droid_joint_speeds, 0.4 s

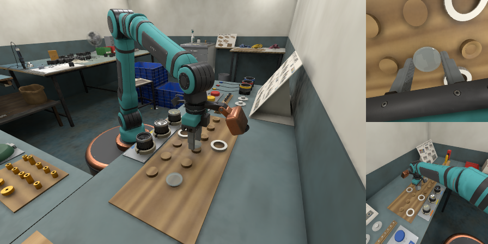R joints 45 12 98 0 70 -27, 553 -500 37, 0 0 -100, 32 95 0, 47. Camera 586 -986 391, -13 86 -49, 99 14 -2

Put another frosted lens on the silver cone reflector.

[0.07, -0.34, 0.25, 0.00, 0.08, -0.08, 0.67]
